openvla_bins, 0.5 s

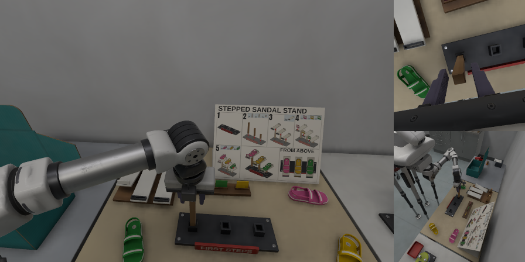R -13 182 503, 2 72 70, 100 4 -7, 40. Base. Camera 590, 0 -83 -56

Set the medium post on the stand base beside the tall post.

121 80 127 128 128 128 93 128 128 128
